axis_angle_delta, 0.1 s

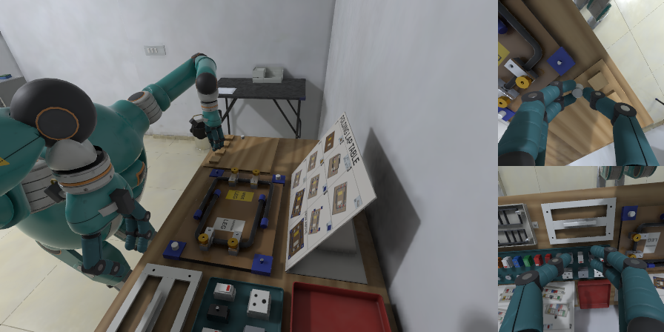R 409 -346 238, 1 0 -100, 1 100 0, 28, tips 0 -23 146, 12 22 146, -12 22 147. L 349 243 112, 0 1 -100, -74 68 1, 8, tips 0 10 145, 12 -15 146, -12 -14 146. Base. Camera 660 -549 563, -18 81 -55, 98 20 -4

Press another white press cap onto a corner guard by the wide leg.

right position: 0.0 0.0 0.0; rotation: 0.99 0.09 0.12 0.1; index: 0.0 0.0 0.0; middle: 0.0 0.0 0.0
left position: 1.3 -3.6 -2.2; rotation: -0.03 0.04 -1.00 9.0; gripper: 0.0; thumb: 0.0 -0.8 -0.3; index: 0.0 0.6 -0.2; middle: 0.0 0.5 -0.2
base: 0.0 0.0 0.0
